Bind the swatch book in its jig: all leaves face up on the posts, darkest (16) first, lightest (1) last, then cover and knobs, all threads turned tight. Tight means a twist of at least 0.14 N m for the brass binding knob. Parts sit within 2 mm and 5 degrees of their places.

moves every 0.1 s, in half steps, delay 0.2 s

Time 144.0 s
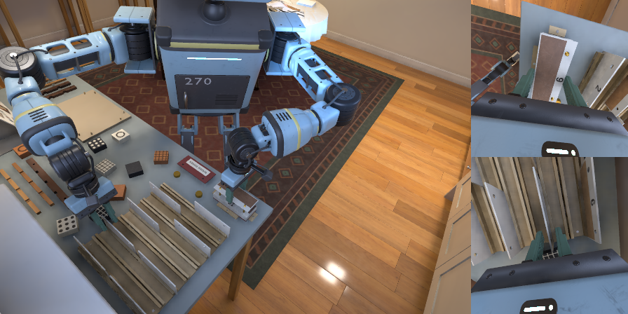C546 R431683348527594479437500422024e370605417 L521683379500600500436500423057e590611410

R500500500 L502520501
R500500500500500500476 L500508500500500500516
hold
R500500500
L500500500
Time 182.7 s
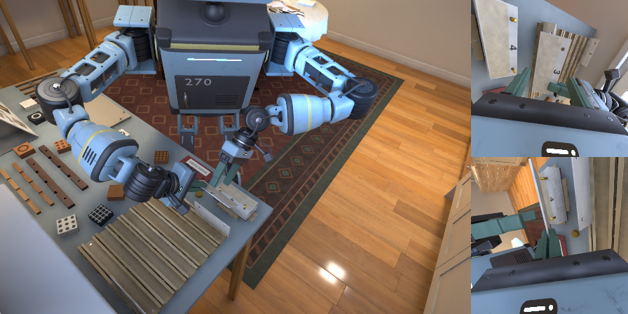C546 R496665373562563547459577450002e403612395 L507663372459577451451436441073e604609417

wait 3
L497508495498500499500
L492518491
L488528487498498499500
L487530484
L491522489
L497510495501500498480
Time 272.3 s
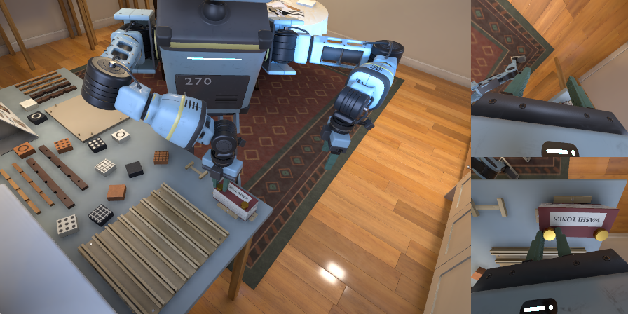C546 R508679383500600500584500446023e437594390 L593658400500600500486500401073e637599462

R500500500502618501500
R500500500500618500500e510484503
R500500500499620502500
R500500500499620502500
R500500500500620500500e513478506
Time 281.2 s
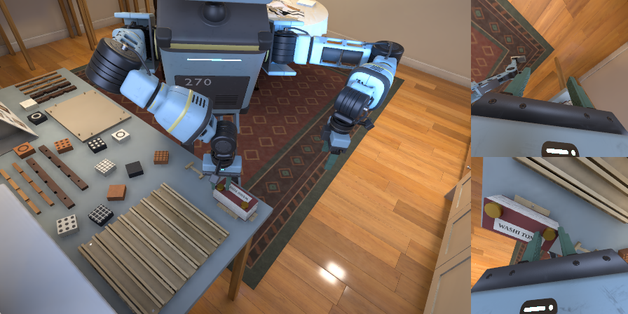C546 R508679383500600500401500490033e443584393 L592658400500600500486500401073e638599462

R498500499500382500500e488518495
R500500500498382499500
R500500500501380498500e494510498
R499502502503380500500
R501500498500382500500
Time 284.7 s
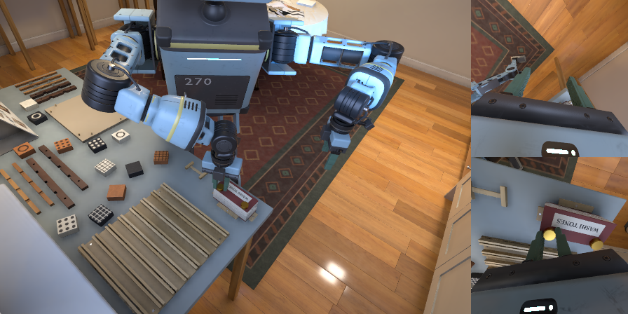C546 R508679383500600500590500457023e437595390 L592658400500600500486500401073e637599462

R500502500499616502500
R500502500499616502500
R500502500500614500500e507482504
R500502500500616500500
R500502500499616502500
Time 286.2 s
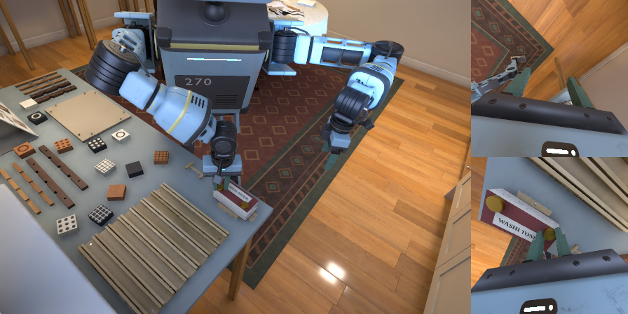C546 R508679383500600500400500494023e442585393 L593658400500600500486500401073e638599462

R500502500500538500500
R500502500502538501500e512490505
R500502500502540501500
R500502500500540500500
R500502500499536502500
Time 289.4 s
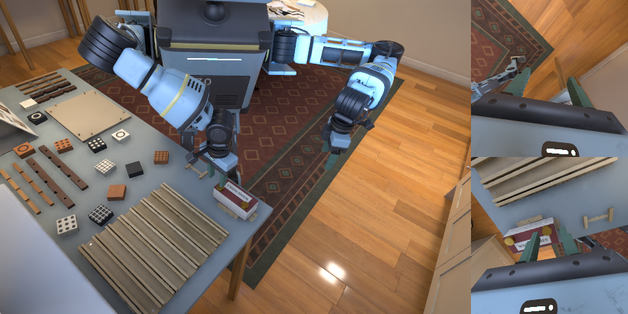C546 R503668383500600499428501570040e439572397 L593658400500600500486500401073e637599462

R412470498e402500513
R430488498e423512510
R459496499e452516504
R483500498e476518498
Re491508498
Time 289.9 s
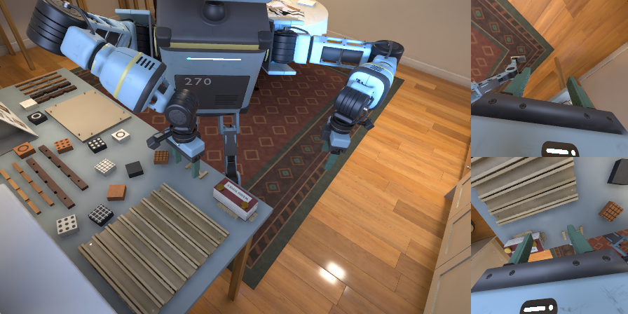C546 R481657383501600500428501570070e413568401 L592658400500600500486500401073e637599462

hold
hold
hold
hold
hold
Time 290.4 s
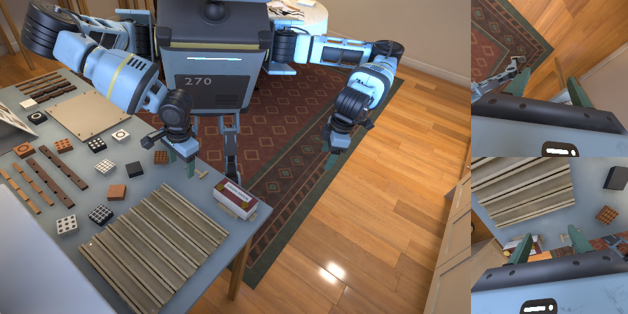C546 R478657382500600500428500570070e410570401 L593658400500600500486500401073e637599462

hold
hold
hold
hold
hold
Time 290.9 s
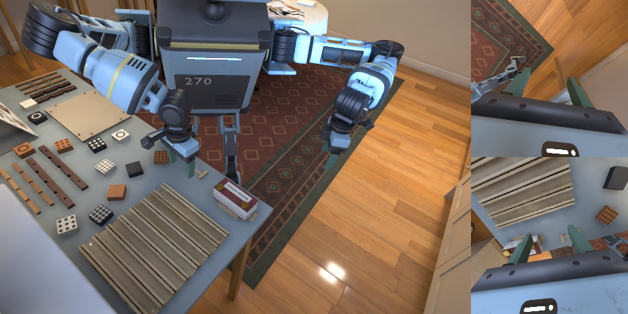C546 R478657382500600500428500570070e410570401 L593658400500600500486500401073e637599462

done
